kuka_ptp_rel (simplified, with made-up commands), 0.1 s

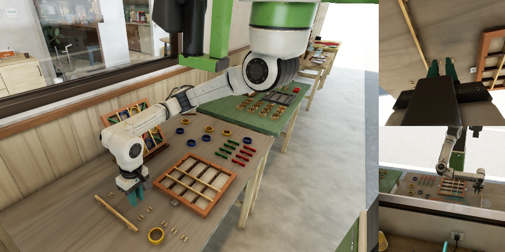R joints 15 59 -99 104 -121 89 -89, 603 281 66, -1 -1 -100, 1 -100 0, 20. Torso joints 527. Base. Camera 175 571 650, 51 -70 -51, -80 -60 2

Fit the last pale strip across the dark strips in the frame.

PTP_REL {A1 -2.82, A2 -0.17, A3 1.47, A4 -3.67, A5 0.12, A6 -0.63, A7 -1.07}
